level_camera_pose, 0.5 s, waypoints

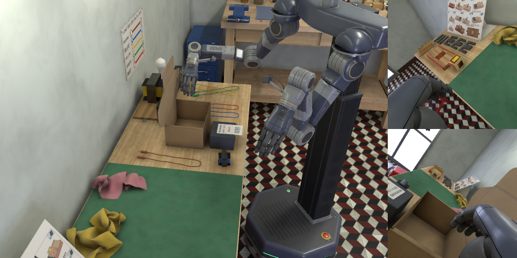R -20 934 1646, -6 90 -43, -15 -43 -89, 75, tips 15 2 124, 21 91 126, 4 92 125, -12 93 122, -28 94 107. L 233 783 1043, -18 98 11, 50 0 86, 96, tips 15 12 123, 21 -106 124, 4 -106 125, -13 -107 122, -28 -104 102. Base. Camera 1089, -1 57 82, 100 1 0
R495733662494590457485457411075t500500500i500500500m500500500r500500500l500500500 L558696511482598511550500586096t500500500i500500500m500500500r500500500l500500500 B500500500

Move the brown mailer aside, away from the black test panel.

R494748660493590457485456411039t501529498i500480499m500484499r500483500l500484501 L559696511481598511550500586096
